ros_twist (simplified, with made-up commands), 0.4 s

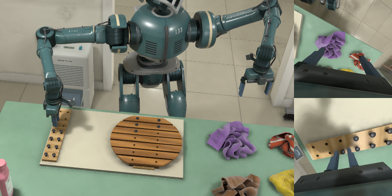R 330 -521 833, 0 0 -100, 97 -25 0, 27. L 437 338 1018, 0 0 -100, 0 100 0, 110. Base. Camera 1766 -457 2218, -73 18 -66, 18 98 6

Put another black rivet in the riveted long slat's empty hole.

right_twist: {linear: {x: 0.000, y: -0.001, z: -0.007}, angular: {x: 0.00, y: 0.00, z: 0.00}}
right_gripper: {position: 0.027}
left_twist: {linear: {x: 0.000, y: 0.000, z: 0.000}, angular: {x: 0.00, y: 0.00, z: 0.00}}
left_gripper: {position: 0.110}
cmd_vel: {linear: {x: 0.000, y: 0.000}, angular: {z: 0.000}}
